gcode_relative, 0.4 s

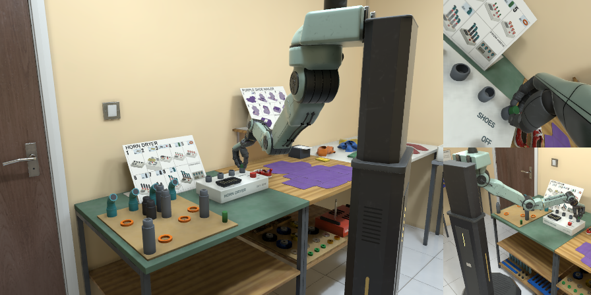R 642 -564 116, -3 -18 -98, 96 -29 2, 15, tips 20 38 149, 32 73 150, 8 71 150, -14 52 68. Base. Camera -232 968 584, 54 -82 -21, -84 -55 -2

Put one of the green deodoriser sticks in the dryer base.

G91 G1 X0.0 Y0.0 Z0.0 A0.0 B0.0 C0.0 S23.1
M100 (thumb) -0.3 -5.8 0.1
M100 (index) 0.3 5.6 0.2
M100 (middle) 0.0 6.3 0.1
M100 (ring) 0.0 0.7 1.2
